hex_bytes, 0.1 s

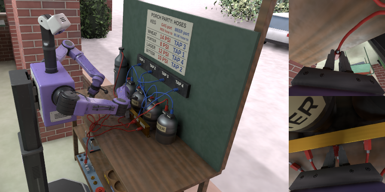R -57 948 1517, 16 98 9, 50 0 -87, 16. L -342 890 1604, -32 94 10, -30 0 -95, 18. Base. Camera 984, 4 45 89, 100 -8 0

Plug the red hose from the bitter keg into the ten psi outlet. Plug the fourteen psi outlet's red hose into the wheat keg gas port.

8117FF80B809842802FF7800800800800800800FFF800800800
